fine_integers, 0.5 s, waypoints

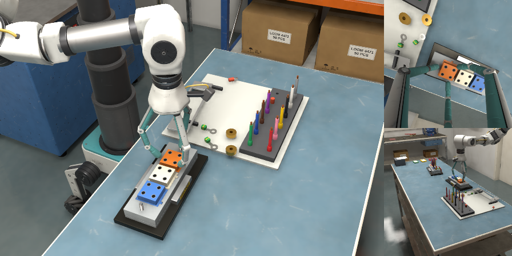R 491 -377 72, -2 -1 -100, -5 -100 1, 54, tips 0 -34 200, 29 17 199, -29 17 200. Base. Camera 868 -935 754, -37 64 -67, 89 46 -5
49137,-37736,7198,31283,-825,-250,5436,0,-3372,19958,2868,1682,19907,-2913,1710,19955,0,0,0

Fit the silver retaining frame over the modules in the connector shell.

48680,-36028,10144,31271,1345,-269,7340,0,-4460,19958,3905,2243,19907,-3878,2269,19955,-2,5,2
